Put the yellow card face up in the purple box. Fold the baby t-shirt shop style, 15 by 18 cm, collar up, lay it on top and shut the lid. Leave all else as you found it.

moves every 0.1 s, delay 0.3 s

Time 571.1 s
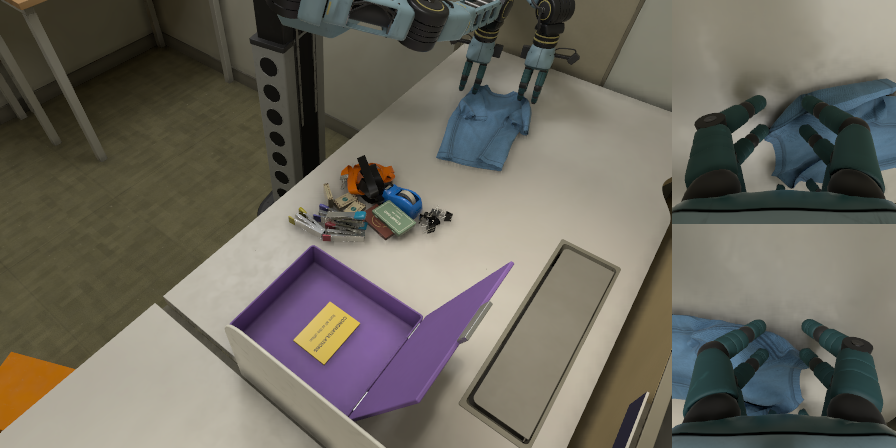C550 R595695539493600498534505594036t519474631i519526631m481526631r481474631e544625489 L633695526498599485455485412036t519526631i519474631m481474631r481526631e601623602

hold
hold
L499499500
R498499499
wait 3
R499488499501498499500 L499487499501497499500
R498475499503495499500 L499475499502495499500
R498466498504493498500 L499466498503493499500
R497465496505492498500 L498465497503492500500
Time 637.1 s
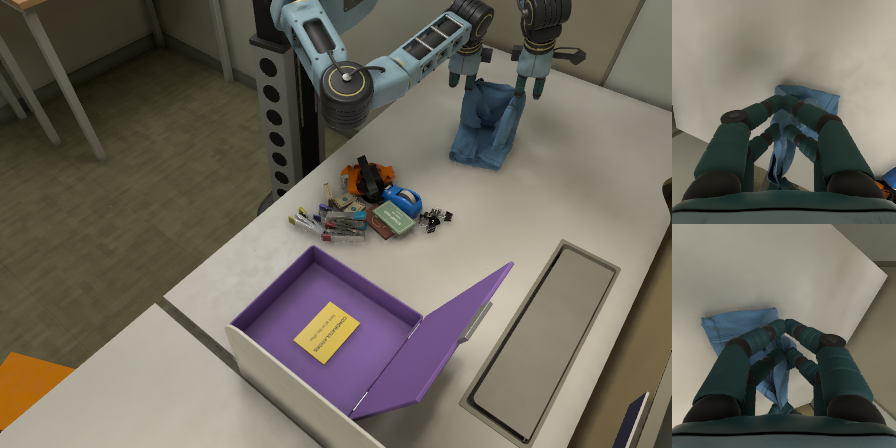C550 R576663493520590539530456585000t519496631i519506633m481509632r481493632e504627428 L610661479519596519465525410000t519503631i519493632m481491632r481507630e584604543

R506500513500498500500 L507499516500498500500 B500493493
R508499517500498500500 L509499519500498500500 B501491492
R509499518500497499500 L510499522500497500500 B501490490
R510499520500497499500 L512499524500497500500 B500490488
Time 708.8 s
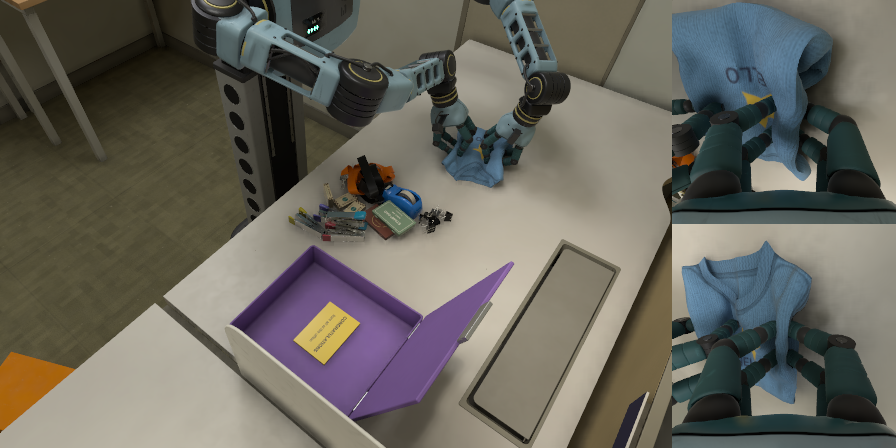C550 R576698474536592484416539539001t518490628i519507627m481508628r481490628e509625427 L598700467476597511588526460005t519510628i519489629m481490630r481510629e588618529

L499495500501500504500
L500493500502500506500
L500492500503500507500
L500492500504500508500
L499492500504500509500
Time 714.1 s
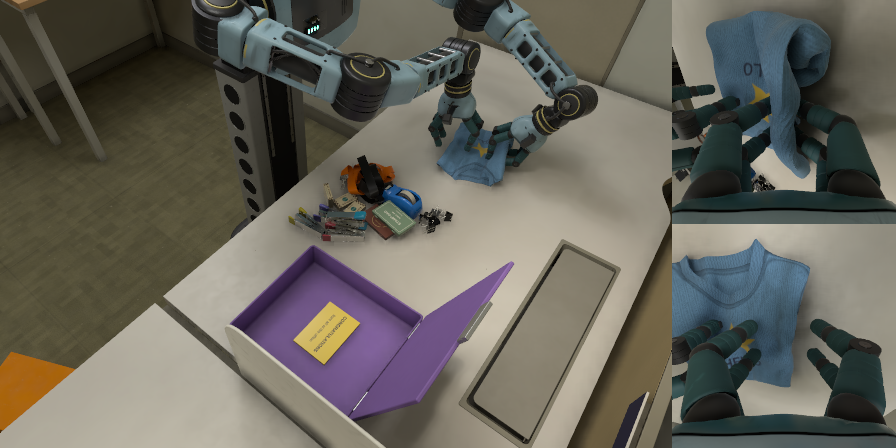C550 R574694476513599494410515541054t518465631i519535631m481535631r481465631e510624430 L598697467450584523576555464005t519510628i519489630m481490630r481509629e579625511

R499509500501500502500
R500508500501500502500
R499505499
R499502500
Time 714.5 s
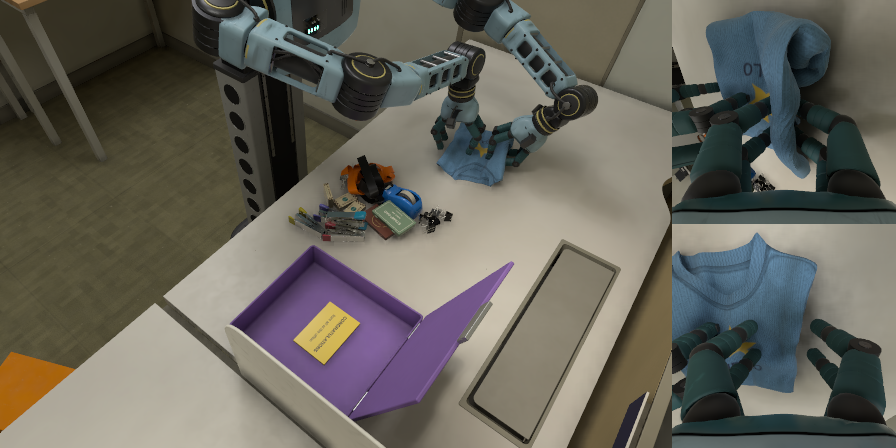C550 R575696476511599495410512542054t518465631i519535631m481535631r481465631e511626432 L598697467450584523576555464005t519510628i519489630m481490630r481509629e579625511

hold
hold
hold
hold
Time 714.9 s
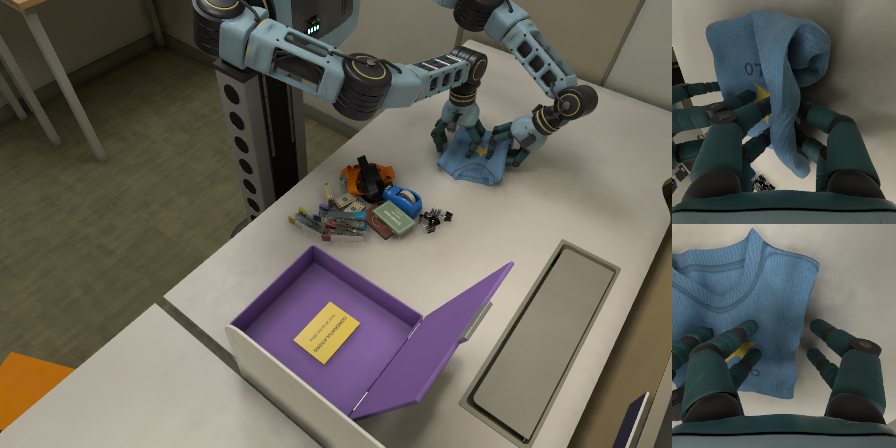C550 R576699476509600496410510542054t518465631i519535631m481535631r481465631e511627434 L598697467450584523576555464005t519510628i519489630m481490630r481509629e579625511

R499501500
R499502500
Rt500499500r500500499
hold
R498501499
hold
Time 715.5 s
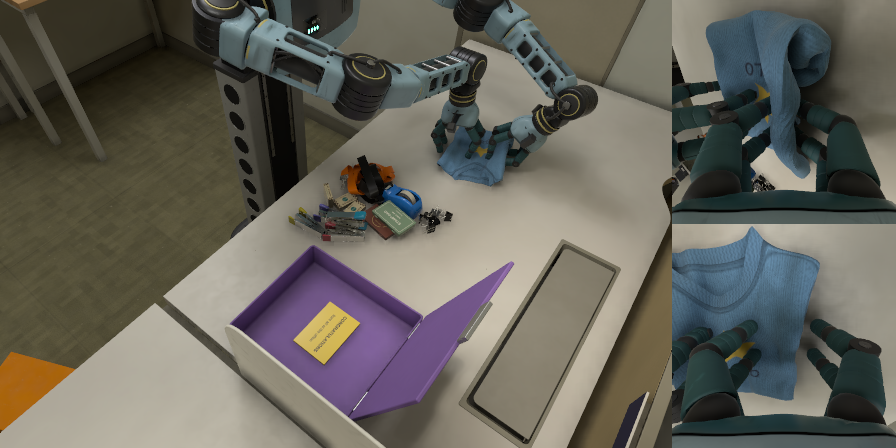C550 R576699476509600496410510542054t518465631i519535631m481535631r481465631e511627434 L598697467450584523576555464005t519510628i519489630m481490630r481509629e579625511

hold
R499501500
Rr500501501
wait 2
Rt501500500
R499501499500500499500
R499502499
hold
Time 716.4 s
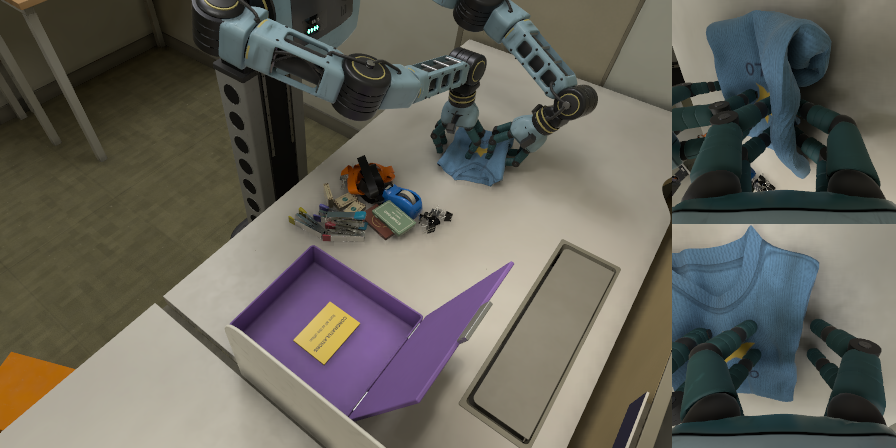C550 R576699476509599496410510542054t518465631i519535631m481535631r481465631e511627434 L598697467450584523576555464005t519510628i519489630m481490630r481509629e579625511

Rt499505499i500493499m500493499r500507499
R500502499500500499500t499514498i500479496m500479496r500521496
R501501499t500523494i500465489m500466489r500534489
R501501499499500499500t500525492i500465486m500465486r500537486
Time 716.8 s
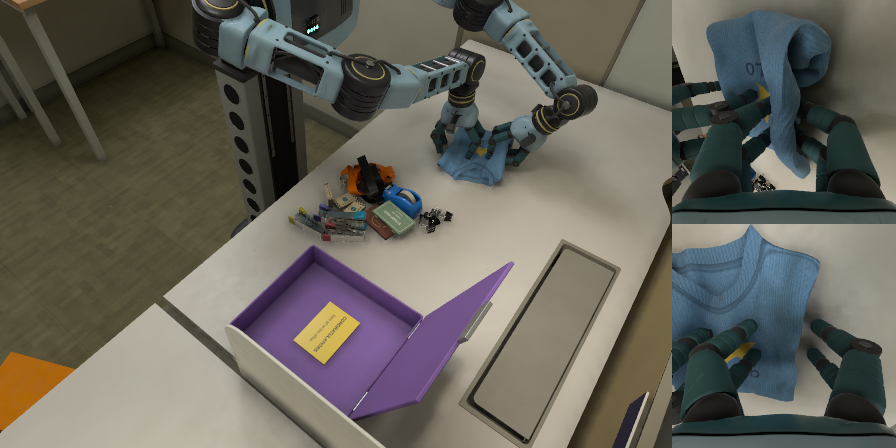C550 R576699476510599496410511542054t519465631i519535631m481535631r481465631e511627434 L598697468450584523576554464005t519510628i519489630m481490630r481509629e579625511

R500501499t500517496i500480493m500480493r500523492
R500501499499500499500t500506500i500497501m500495500r500508499
R500501499t500503501i500501503m500497501r500506500
R501501499500500498500t500496502i500509504m500506503r500497502
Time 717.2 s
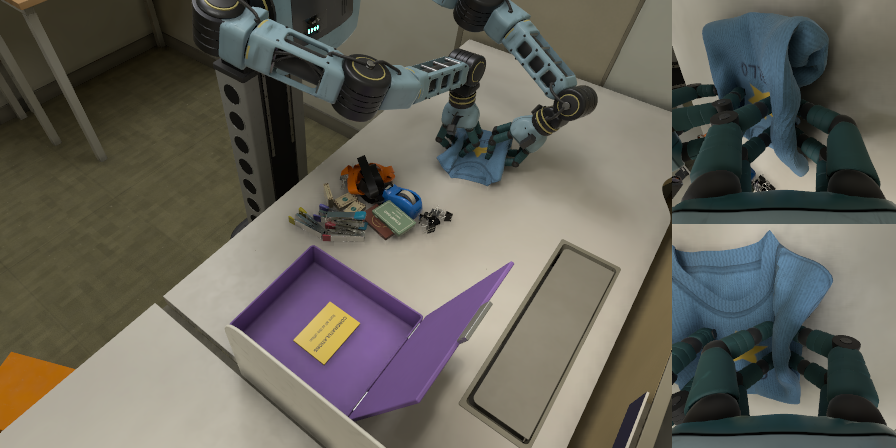C550 R577700476511599495410512542002t519486626i519504623m481508624r481490625e511627434 L598698467450584523576555464005t519510628i519489630m481489630r481509629e579625511

R501501499t500491503i500516505m500513504r500489503
R501501499500500498500t500489503i500518505m500516504r500486504
R502501498499500498500i500512503m500511503
Rt500494502i500505502r500490503
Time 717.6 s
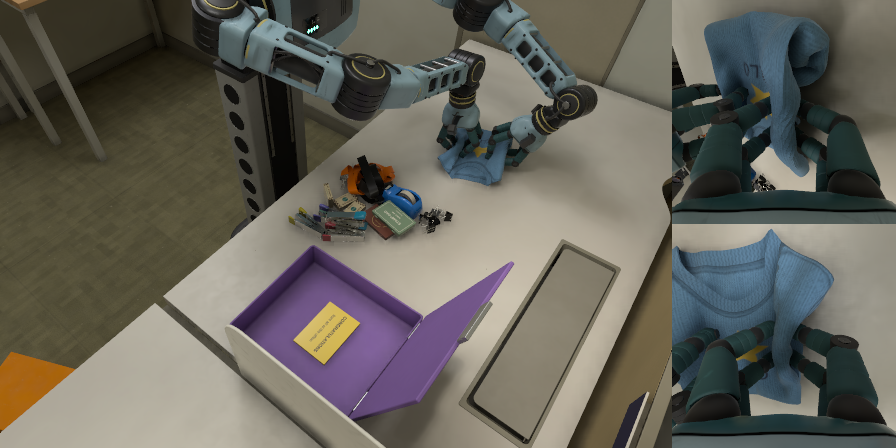C550 R577700475513599494410514541008t519485628i519509627m481511627r481489628e511627434 L598697468450584523576555464005t519510628i519489630m481489630r481509629e579625511

R501502498499500498500t500502500i500495499m500497500r500503500
R501502498499500498500t500511497i500482495m500484496r500517495
R502502498499500498500t500520492i500471487m500473488r500530486
Rt500519492i500474487m500474487r500528486
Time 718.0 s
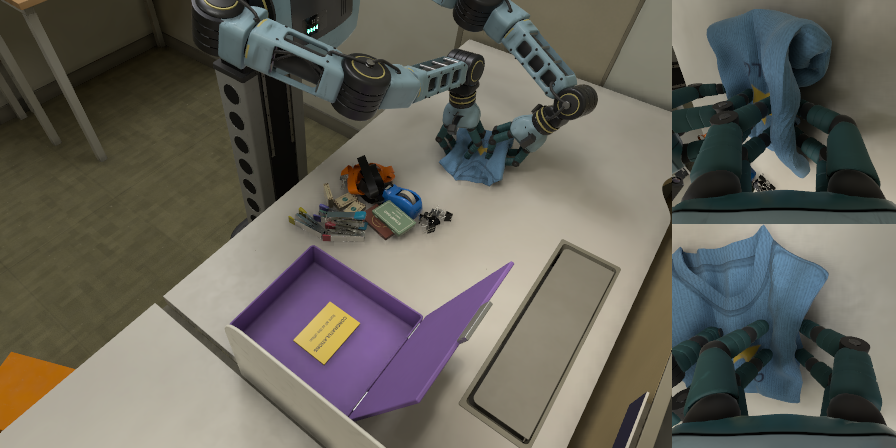C550 R578699475515599493410516541030t519476631i519522631m481521630r481478631e511627434 L598697468450584523576554464005t519510628i519489630m481489630r481509629e579625511

Rt500509498i500489496m500486495r500516494
Rt500504500i500496500m500492498r500510497
Rt500501501i500499501m500496499r500506498
Rt500501501i500500501m500497500r500505499
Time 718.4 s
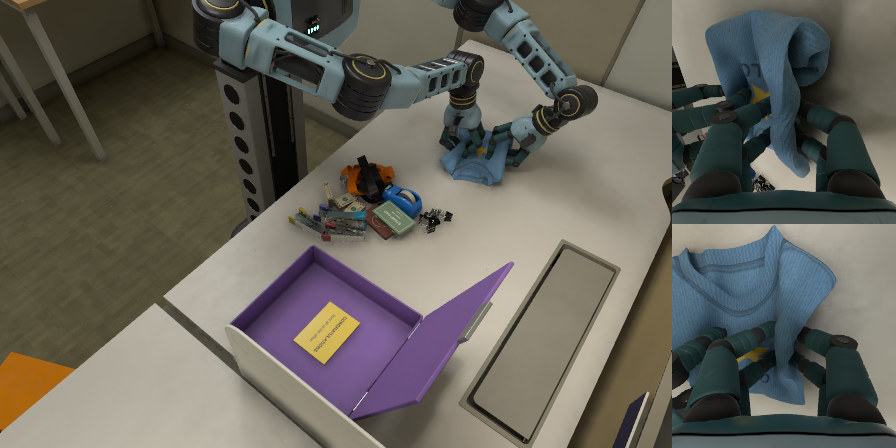C550 R579700474517598492411518541002t519488627i519506626m481509627r481489628e511627434 L598697467450584523576555464005t519510628i519489630m481489630r481509629e579625511

Rt500500501i500502501m500499500r500503500
Rt500499501i500503502m500500501r500502500
Rm500500501r500501500
Ri500502501m500501501
Rt500498501r500500501
hold
R499501499499500498500i500502501m500501501r500499501
R500500499498501496500t500501501i500500501m500500501r500500501
R500501499498501495500t500506498i500489496m500488495r500512495
